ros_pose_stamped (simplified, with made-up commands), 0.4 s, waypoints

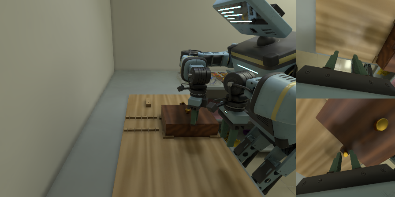R 415 111 110, 0 1 -100, -52 -86 -1, 26. L 356 299 141, 0 0 -100, -1 -100 0, 45. Base. Camera 663 809 511, -5 -92 -39, -100 5 2
right_pose: {position: {x: 0.4154, y: 0.1114, z: 0.1102}, orientation: {x: -0.964, y: 0.268, z: 0.002, w: 0.004}}
right_gripper: {position: 0.0255}
left_pose: {position: {x: 0.3564, y: 0.2990, z: 0.1411}, orientation: {x: -1.000, y: 0.006, z: 0.000, w: 0.000}}
left_gripper: {position: 0.0451}
base: {forward: 0.0000, left: 0.0000, turn_left: 0.000}

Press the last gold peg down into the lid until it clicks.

right_pose: {position: {x: 0.4155, y: 0.1107, z: 0.1245}, orientation: {x: -0.962, y: 0.273, z: 0.002, w: 0.003}}
right_gripper: {position: 0.0000}
left_pose: {position: {x: 0.3562, y: 0.2991, z: 0.1411}, orientation: {x: -1.000, y: 0.006, z: 0.000, w: 0.000}}
